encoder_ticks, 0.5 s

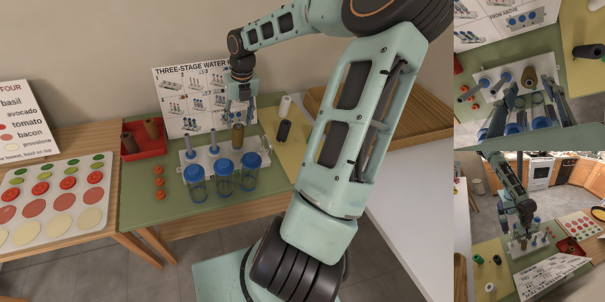R joints 46 39 51 100 -35 58 19, 519 -74 184, -1 0 -100, -1 -100 0, 61. Torso joints 384. Base. Head -15 52. Camera -7 115 714, 60 -16 -78, -26 -96 0
2566,2490,2626,3191,1652,2710,2267,61,384,0,0,2048,1874,2635

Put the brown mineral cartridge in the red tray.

2544,2521,2592,3208,1623,2662,2287,61,385,0,0,2048,1875,2634
